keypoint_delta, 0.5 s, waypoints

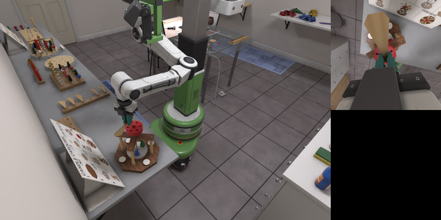R -176 667 678, -2 100 1, -92 -2 39, 12. Base. Camera 1718, 0 66 75, 100 -1 0

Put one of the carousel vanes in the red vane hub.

R504513495489499504512500494 B500500500
